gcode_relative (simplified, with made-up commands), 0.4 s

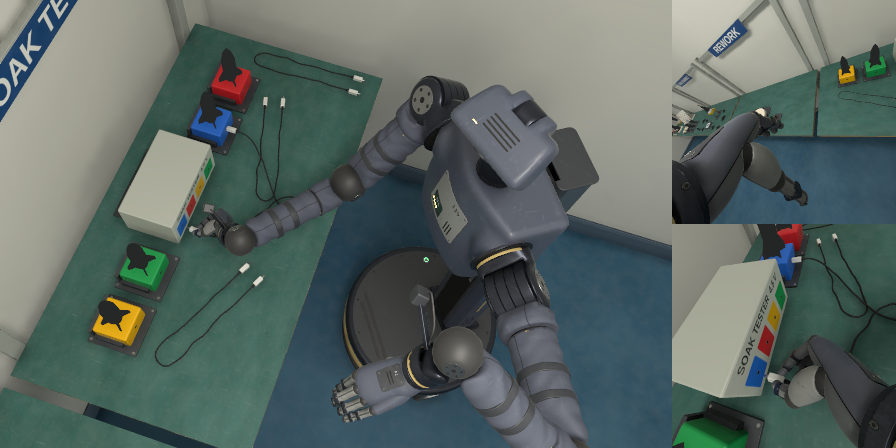R 652 -247 49, 74 -17 -66, -51 -77 -37, 2, tips 18 34 123, 16 56 124, 7 46 63, -10 43 55, -22 42 51. L 402 325 532, 0 0 -100, -100 0 0, 96, tips 15 12 123, 21 -106 124, 4 -106 125, -13 -107 122, -28 -104 102. Base. Camera 566 474 1635, -16 -37 -91, -96 27 5

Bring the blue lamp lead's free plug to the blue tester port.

T1 G91 G1 X5.6 Y-9.4 Z0.1 A2.3 B2.7 C0.3 S0.0
